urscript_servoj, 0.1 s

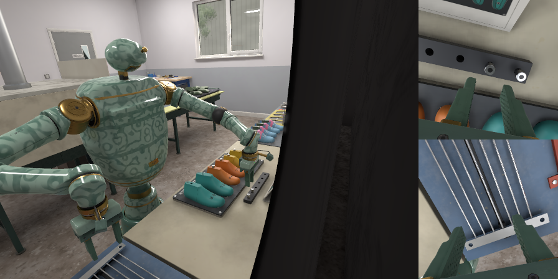R joints 48 81 -56 118 107 -98 -105, 365 -400 142, 1 0 -100, -16 -99 0, 60. L joints 68 25 -72 69 98 -104 74, 553 180 73, 0 0 -100, 0 -100 0, 32. Torso joints 364. Base. Camera 873 -620 625, -51 78 -37, 85 53 -6
servoj([0.8312, 1.4052, -0.9746, 2.0667, 1.8623, -1.7051, -1.8246]) # right
rq_move(117) # right
servoj([1.1856, 0.4385, -1.2580, 1.2094, 1.7046, -1.8128, 1.2895]) # left
rq_move(181) # left
set_torso([0.364])
set_base([0.000, 0.000, 0.0000])

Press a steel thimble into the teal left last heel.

servoj([1.1824, 0.4409, -1.2583, 1.2146, 1.6960, -1.8060, 1.2890]) # left
set_base([0.000, 0.000, -0.0001])
